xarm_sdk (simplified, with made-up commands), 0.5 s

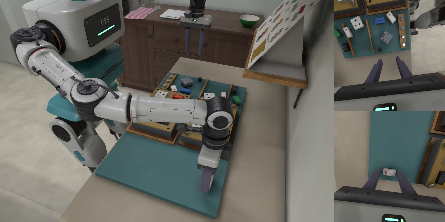R 631 -264 51, 1 0 -100, -2 100 0, 59. L 387 322 160, 0 0 -100, -100 -3 0, 50. Base. Camera 683 -689 658, -30 71 -64, 92 39 0
right.set_servo_cartesian([631.1, -264.3, 51.4, 180.0, 0.3, -178.9])
right.set_gripper_position(390)
left.set_servo_cartesian([386.6, 321.8, 160.0, 179.9, 0.3, -88.3])
left.set_gripper_position(334)
base.move(0.0, 0.0, 0.0)

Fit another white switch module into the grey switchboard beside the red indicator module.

right.set_servo_cartesian([631.4, -264.3, 51.3, 179.9, 0.3, -178.9])
right.set_gripper_position(224)
left.set_servo_cartesian([386.4, 321.7, 160.1, 180.0, 0.3, -88.2])
base.move(0.0, 0.1, 0.0)
